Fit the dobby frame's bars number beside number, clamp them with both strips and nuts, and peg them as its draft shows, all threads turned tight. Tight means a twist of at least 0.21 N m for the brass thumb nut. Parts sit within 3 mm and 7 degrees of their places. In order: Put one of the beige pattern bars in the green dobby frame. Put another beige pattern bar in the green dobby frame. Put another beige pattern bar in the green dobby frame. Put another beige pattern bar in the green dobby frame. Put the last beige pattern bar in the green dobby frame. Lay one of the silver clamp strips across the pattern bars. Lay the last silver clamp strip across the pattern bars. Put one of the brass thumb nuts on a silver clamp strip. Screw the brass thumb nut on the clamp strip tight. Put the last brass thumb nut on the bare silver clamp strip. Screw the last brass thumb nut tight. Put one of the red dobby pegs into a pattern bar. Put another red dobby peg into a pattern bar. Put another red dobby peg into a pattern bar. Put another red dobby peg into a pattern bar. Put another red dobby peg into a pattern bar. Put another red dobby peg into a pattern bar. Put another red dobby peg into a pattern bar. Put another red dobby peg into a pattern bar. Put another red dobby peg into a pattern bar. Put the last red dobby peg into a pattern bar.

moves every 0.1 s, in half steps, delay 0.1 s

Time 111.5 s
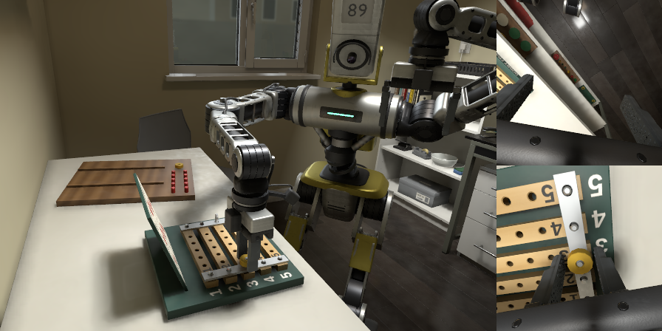C520 R503610402500600500563500422037e484552472 L585544431499600500590501457110e655507439

R500500498500392500500
R500500500500400500500
R500500500500436500500
hold
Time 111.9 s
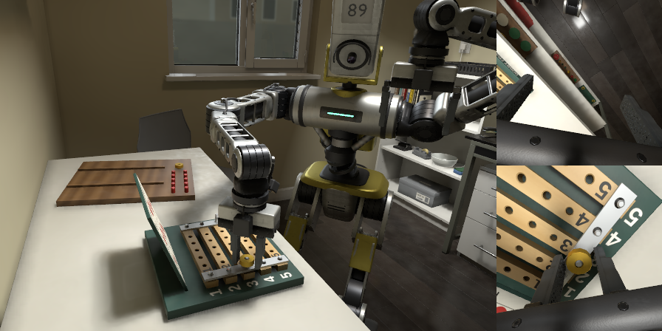C520 R503610402500600500597500474037e484552472 L585544431499600500590501457110e655507439

hold
hold
R500500500500500500463
hold
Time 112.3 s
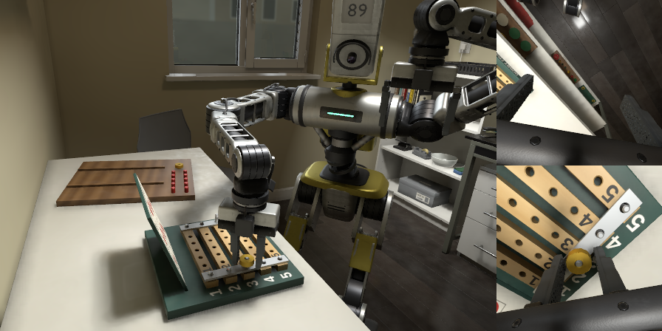C520 R503610402500600500598500478027e484552472 L585544431499600500590501457110e655507439

hold
hold
R500500500500524500500
R500500500500566500500
R500500500500596500500
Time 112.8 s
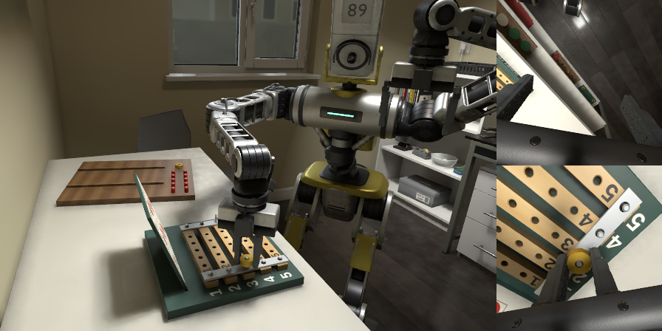C520 R503610402500600500594500466027e484552472 L585544431499600500590501457110e655507439

R500500500500606500500
R500500500500606500500
R500500500500606500500
R500500500500608500500
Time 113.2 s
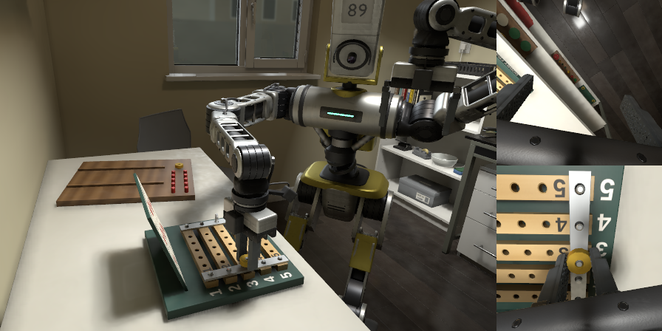C520 R503610402500600500553500415027e484552472 L585544431499600500590501457110e655507439

R500500500500608500500
R500500502500608500500
R500500502500608500500
R500500502500608500500
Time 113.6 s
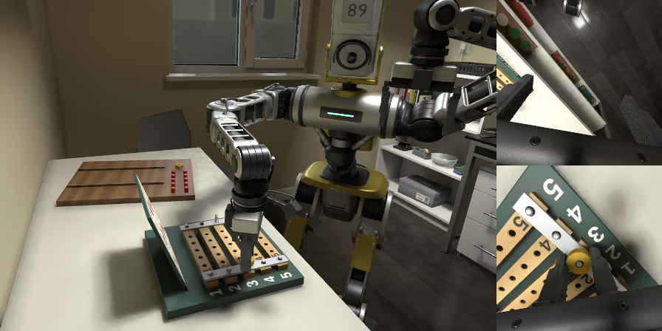C520 R503610402500600500478500402027e484552472 L585544431499600500590501457110e655507439

R500500502500608500500e500492500 Le498500500
R500500502500608500500
R500500502500608500500
R500500502500608500500
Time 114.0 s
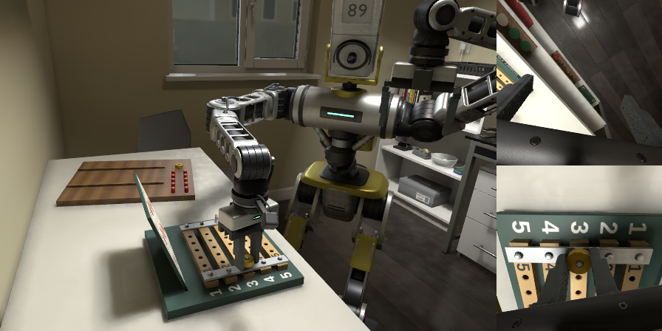C520 R503610402500600500415500447027e484551472 L585544431499600500590501457110e655507439

R500500502500608500500
R502500502500608500500
R502500502500606500500
R502500502500606500500
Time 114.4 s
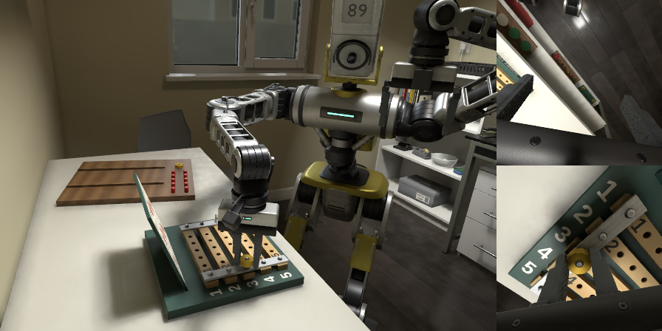C520 R503610402500600500405500532027e484551472 L585544431499600500590501457110e655507439

R502500502500608500500
R502500502500608500500
R502500502500608500500
R502500502500608500500
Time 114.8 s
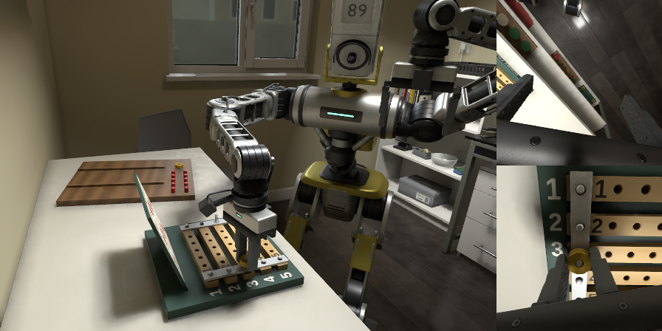C520 R502610402500600500447500585027e484551472 L585544431499600500590501457110e655507439

R502500502500608500500
R502500502500606498500
R502500500500606498500
R502500500500608500500
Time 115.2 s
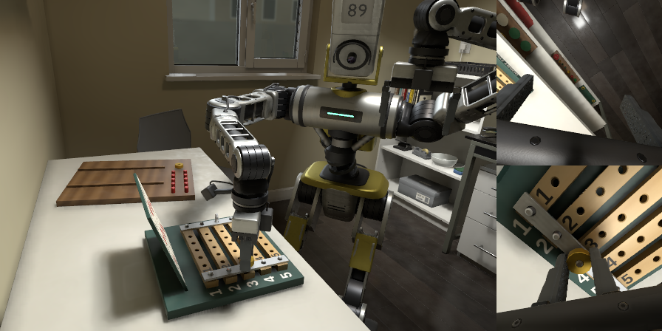C520 R502610402500600500531500595027e484551472 L585544431499600500590501457110e655507439

R502500500500608500500
R502500500500584500500
R502500500500542500500
hold
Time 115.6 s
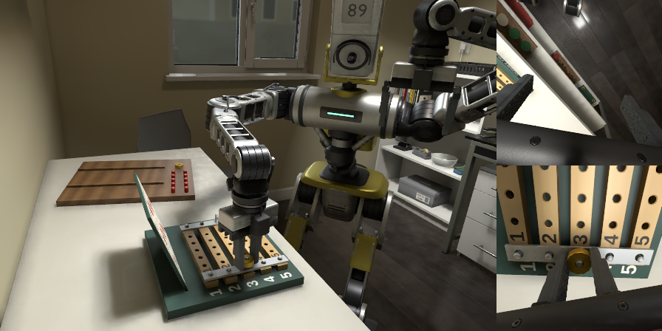C520 R502610402500600500581500558027e484550472 L585544431499600500590501457110e655507439

hold
R502500500500500500510
hold
hold
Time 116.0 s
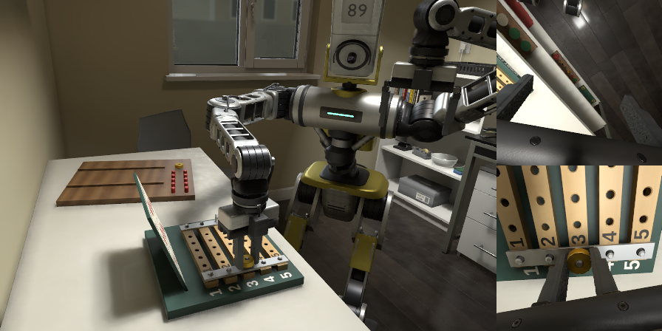C520 R503610402500600500584500554036e484550472 L585544431499600500590501457110e655507439

hold
R498500500500492500500
R498500500500456500500
R500500500500418500500
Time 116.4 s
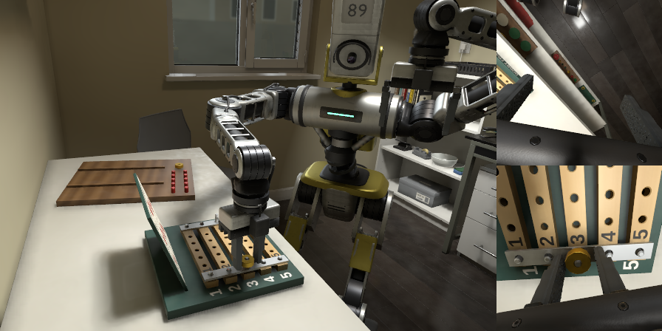C520 R503610402500600500581500559037e484551472 L585544431499600500590501457110e655507439

R500500500500398500500
R500500500500392500500
R498500500500392500500
R500500500500392500500
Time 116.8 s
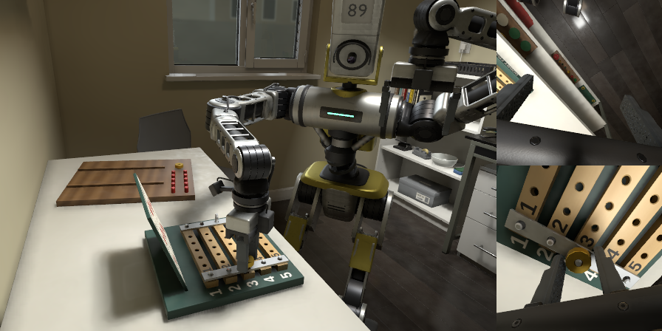C520 R503610402500600500520500598037e484551472 L585544431499600500590501457110e655507439

R500500500500392500500
R500500500500392500500
R500500500500394500500
R500500500500394500500
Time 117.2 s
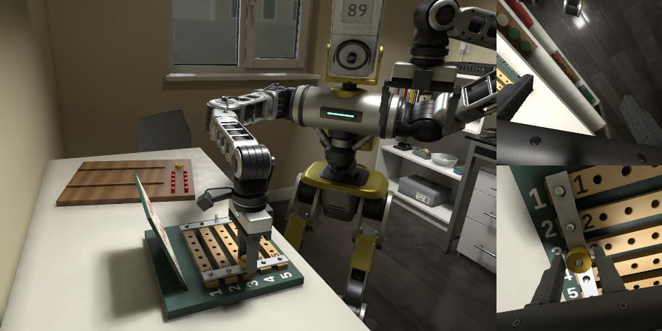C520 R503610402500600500453500588037e484551472 L585544431499600500590501457110e655507439

R500500500500392500500
R500500500500392500500
R500500500500392500500
R500500500500392500500
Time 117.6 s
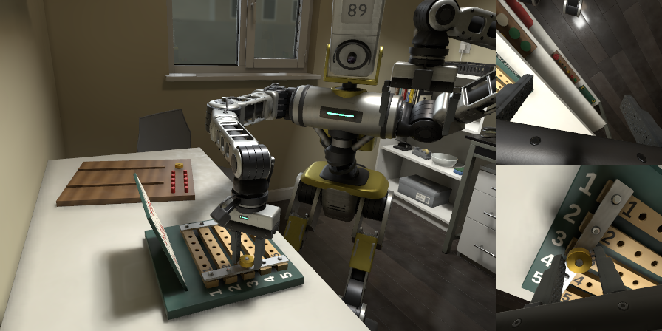C520 R503610402500600500402500520037e484552472 L585544431499600500590501457110e655507439

R500500500500392500500
R500500500500392500500
R500500500500392500500
R500500500500392500500
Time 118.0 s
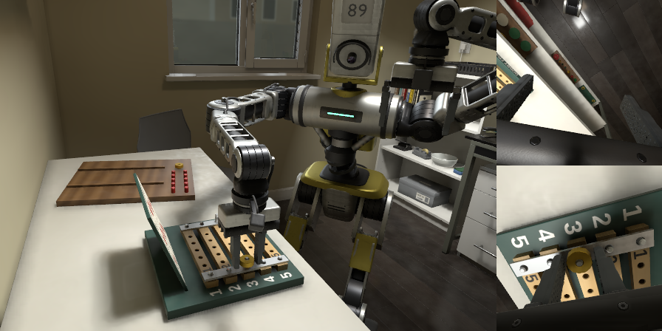C520 R503610402500600500412500453037e484552472 L585544431499600500590501457110e655507439

R500500500500394500500
R500500500500394500500
R500500500500392500500
R500500500500392500500
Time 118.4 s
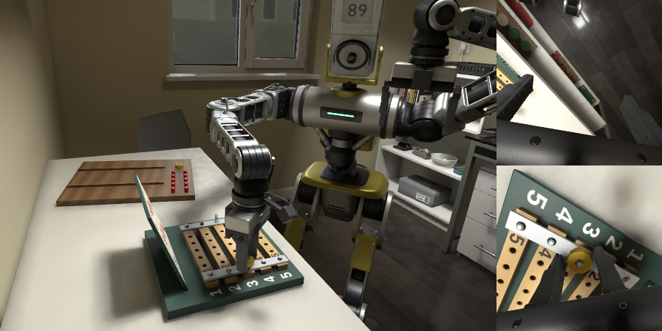C520 R503610402500600500470500405037e484552472 L585544431499600500590501457110e655507439

R500500500500392500500
R500500500500392500500
R500500500500392500500
R500500500500394500500
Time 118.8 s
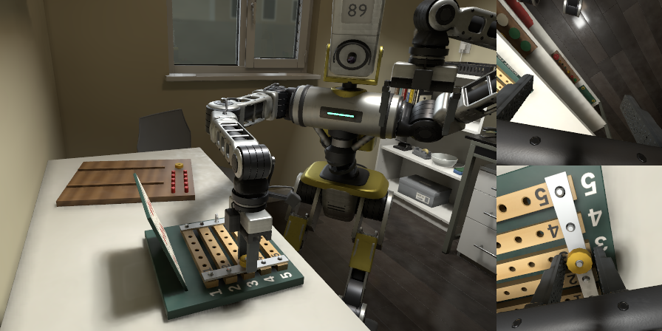C520 R503610402500600500555500417037e484552472 L585544431499600500590501457110e655507439

R500500500500394500500
R500500500500400500500
R500500500500436500500
R500500500500476500500
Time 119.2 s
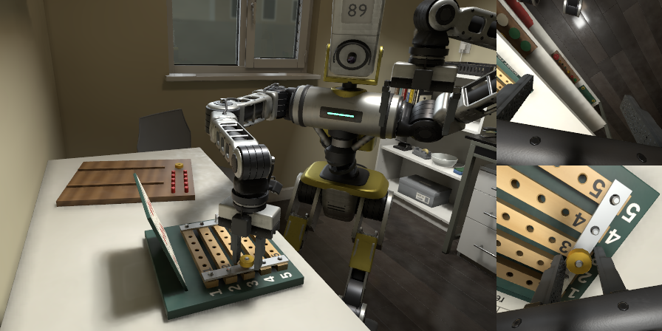C520 R503610402500600500597500474037e484553472 L585544431499600500590501457110e655507439

hold
hold
R500500500500500500463
hold
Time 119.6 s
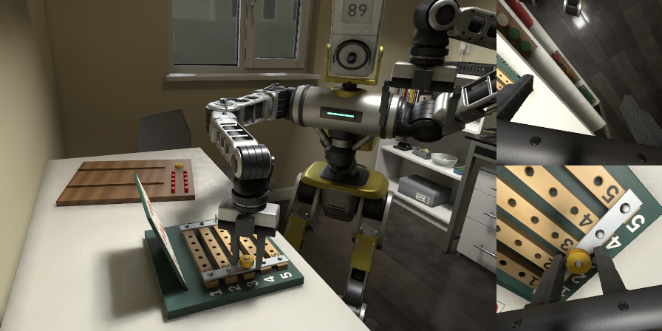C520 R503610402500600500598500479027e484553472 L585544431499600500590501457110e655507439

R500500500
hold
R500500500500506500500
R500500500502544500500
R500502500502584500500
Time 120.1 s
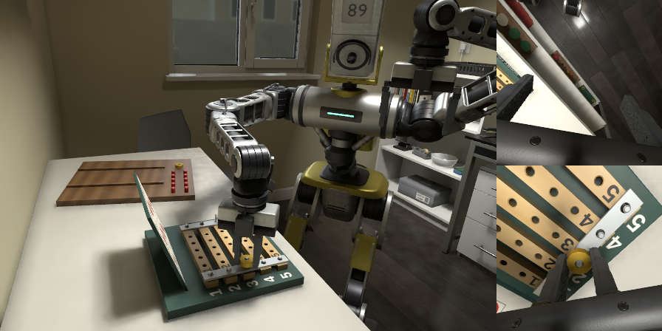C520 R503610402500600500597500474027e484553472 L585544431499600500590501457110e655507439

R500502500500604500500
R500502500500606500500
R500502500500608500500
R500502500500608500500
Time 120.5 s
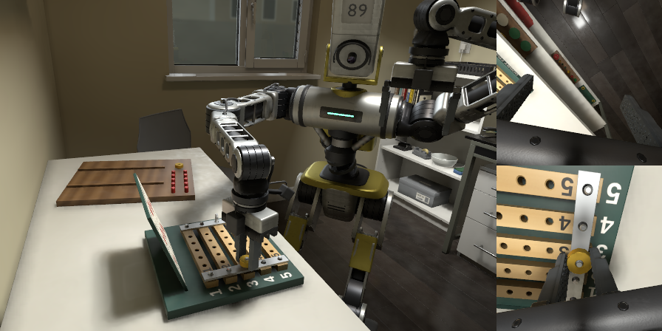C520 R503610402500600500554500416027e484553472 L585544431499600500590501457110e655507439

R500502500500608500500
R500502500500608500500
R500502502500608500500
R500502502500606500500e500492500 Le500500500
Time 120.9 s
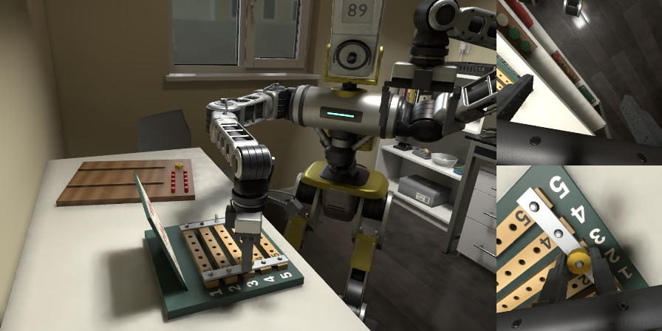C520 R503610402500600500487500401027e484553472 L585544431499600500590501457110e655507439

R500502502502606500500
R500502502500608500500
R500502502500608500500
R500502502500608500500
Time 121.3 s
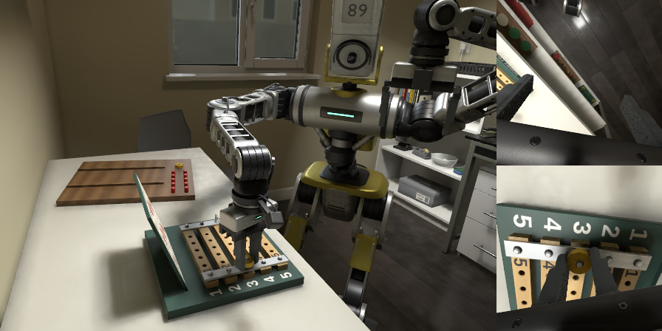C520 R503610402500600500416500446027e484551472 L585544431499600500590501457110e655507439

R500502502500608500500
R500502502500608500500
R502502502500608500500
R502502502500608498500
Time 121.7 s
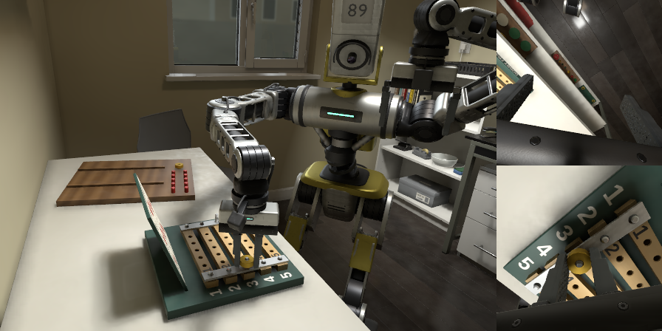C520 R502610402500600500402500522027e484551471 L585544431499600500590501457110e655507439

R502502502500608498500
R502502502500608500500
R502502502500606500500
R502502502500606500500
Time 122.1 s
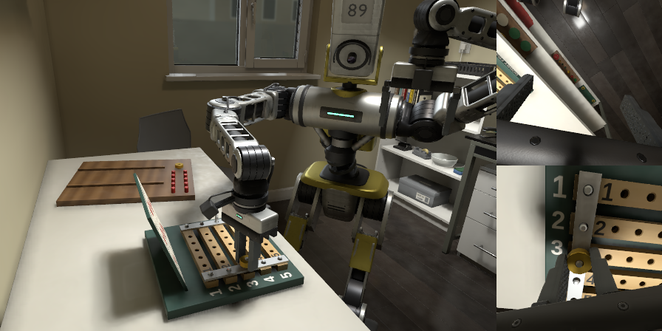C520 R502610402500600500439500579027e484551471 L585544431499600500590501457110e655507439

R502502502500608500500
R502502502500608500500
R502502500500608500500
R502502500500608500500
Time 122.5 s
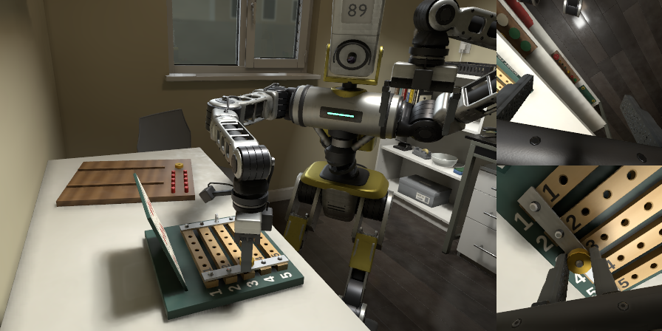C520 R502610402500600500522500598027e484551471 L585544431499600500590501457110e655507439

R502502500500608500500
R502502500500600500500
R502502500500564500500
hold
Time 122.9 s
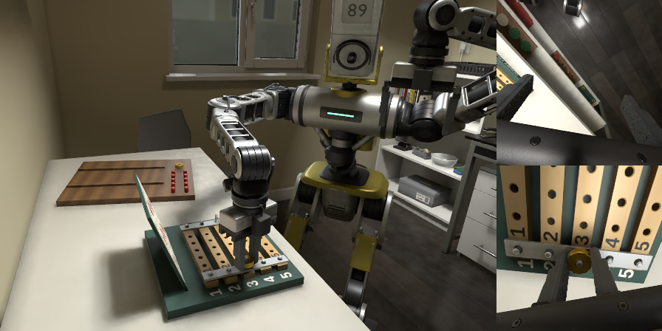C520 R502610402500600500581500558027e484551471 L585544431499600500590501457110e655507439

hold
hold
R502502500500500500510
hold
